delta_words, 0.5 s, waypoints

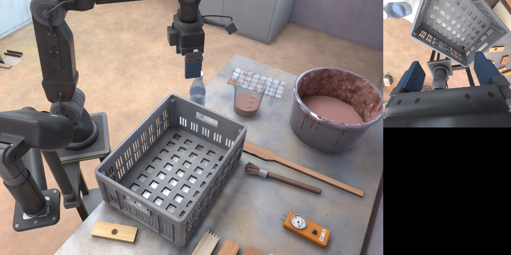R 2 509 690, 0 100 0, 23 0 -97, 94. Camera 955, 2 74 67, 100 -2 0

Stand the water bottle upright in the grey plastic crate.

R right 6 down 17 away 38 close 7
